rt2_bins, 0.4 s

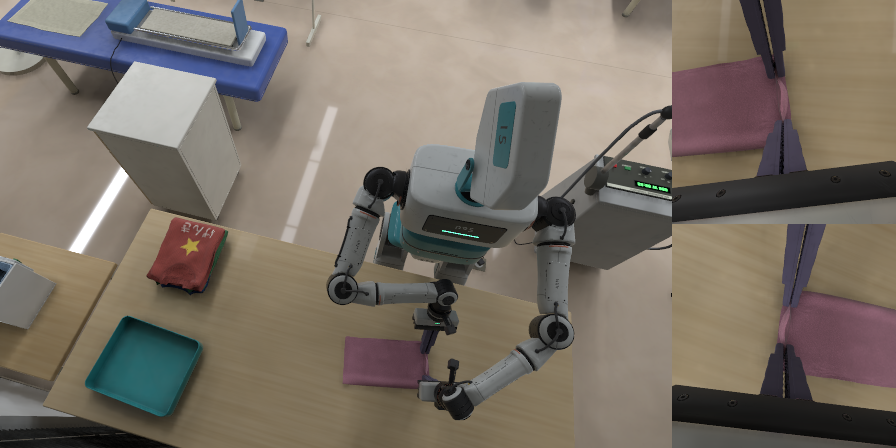R 395 10 798, 48 2 -88, 16 -99 6, 4. L 489 25 797, -28 -10 -95, -16 99 -6, 2. Base. Camera 664 -266 2100, -45 -7 -89, -20 98 2

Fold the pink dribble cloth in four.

0 129 125 145 128 127 128 255 129 125 145 128 128 128 255 128 128 128
